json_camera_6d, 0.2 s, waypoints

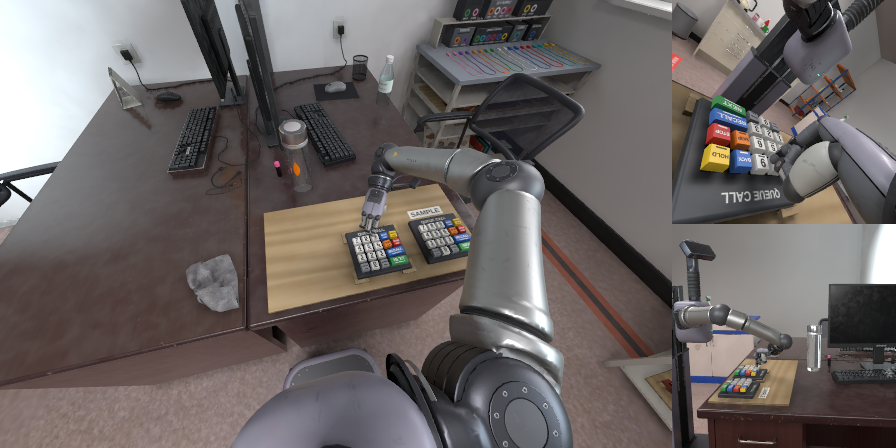R 99 23 603, -6 82 57, -39 51 -77, 0, tips 18 37 67, 14 40 104, 5 36 62, -8 34 56. Base. Camera 572, 0 -57 -82
{"arm": {"position": [0.099, 0.023, 0.603], "rotation": [0.919, 0.265, -0.292, -0.390, 0.507, -0.769], "gripper": 0.000, "thumb": [0.018, 0.037, 0.067], "index": [0.014, 0.040, 0.104], "middle": [0.005, 0.036, 0.062], "ring": [-0.008, 0.034, 0.056]}, "base": [0.000, 0.000, 0.000]}

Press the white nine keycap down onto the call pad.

{"arm": {"position": [0.083, 0.029, 0.605], "rotation": [0.919, 0.266, -0.291, -0.390, 0.507, -0.768], "gripper": 0.000, "thumb": [0.019, 0.037, 0.068], "index": [0.014, 0.040, 0.105], "middle": [0.005, 0.036, 0.062], "ring": [-0.008, 0.034, 0.056]}, "base": [0.000, 0.000, 0.000]}
